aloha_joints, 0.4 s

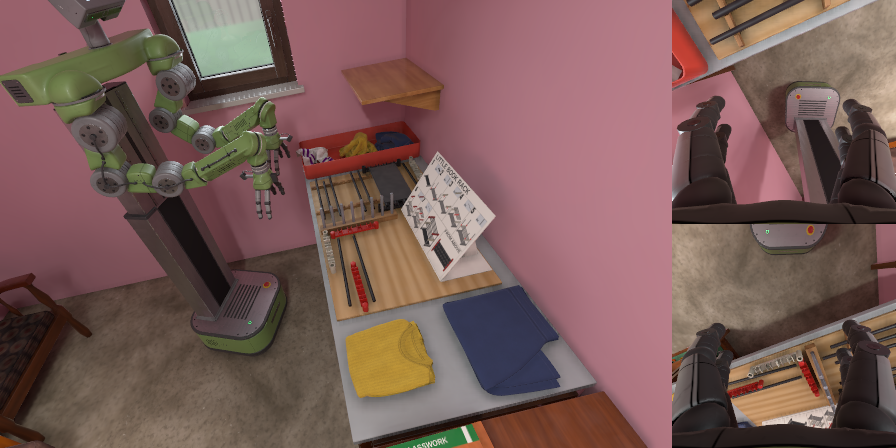R joints -23 -19 81 47 127 139 60, 456 -35 235, 0 0 -100, 0 100 0, 126, tips 18 -74 147, 18 74 147, -18 74 147, -18 -74 147. L joints 10 -40 75 81 113 156 -167, 383 252 234, 0 0 -100, 0 -100 0, 126, tips 18 74 147, 18 -74 147, -18 -74 147, -18 74 147. Torso joints 825. Base. Camera 998 -918 952, -24 71 -66, 97 21 -13
[0.173, -0.700, 1.312, 1.406, 1.979, 2.716, -2.907, 1.00, 0.018, 0.074, 0.147, 0.018, -0.074, 0.147, -0.018, -0.074, 0.147, -0.018, 0.074, 0.147, -0.404, -0.340, 1.407, 0.826, 2.212, 2.427, 1.046, 1.00, 0.018, -0.074, 0.147, 0.018, 0.074, 0.147, -0.018, 0.074, 0.147, -0.018, -0.074, 0.147, 0.825, 0.000, 0.000, 0.000]

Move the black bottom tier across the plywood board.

[0.169, -0.696, 1.308, 1.404, 1.979, 2.716, -2.903, 1.00, 0.018, 0.074, 0.147, 0.018, -0.074, 0.147, -0.018, -0.074, 0.147, -0.018, 0.074, 0.147, -0.400, -0.338, 1.404, 0.825, 2.215, 2.424, 1.044, 1.00, 0.018, -0.074, 0.147, 0.018, 0.074, 0.147, -0.018, 0.074, 0.147, -0.018, -0.074, 0.147, 0.825, 0.041, -0.018, 0.035]
